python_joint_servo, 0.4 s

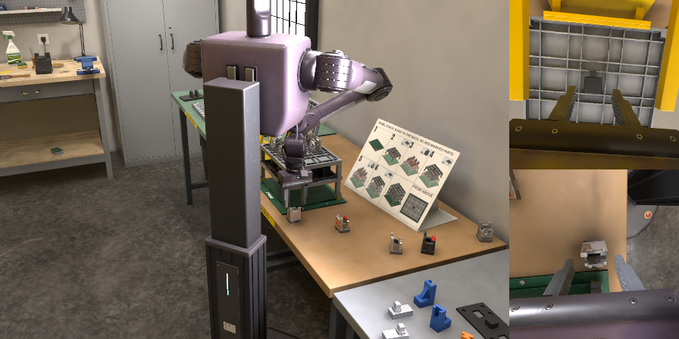R joints 74 11 -131 122 -58 -36 148, 179 -66 77, 0 0 -100, -75 67 0, 57. L joints 74 40 -117 58 11 19 89, 724 220 186, 66 -57 -49, 65 76 0, 50. Torso joints 924. Base. Camera -1256 -723 906, 79 45 -41, 49 -87 -2
right.servo_j([1.293, 0.198, -2.284, 2.127, -1.016, -0.623, 2.578])
right.gripper.move(0.057)
left.servo_j([1.292, 0.706, -2.051, 1.012, 0.191, 0.329, 1.545])
left.gripper.move(0.050)
torso.move(0.924)
base.move(0.000, 0.000, 0.000)

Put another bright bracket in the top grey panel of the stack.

right.servo_j([1.126, 0.270, -2.255, 1.985, -0.961, -0.701, 2.373])
left.servo_j([1.293, 0.707, -2.051, 1.014, 0.190, 0.329, 1.545])
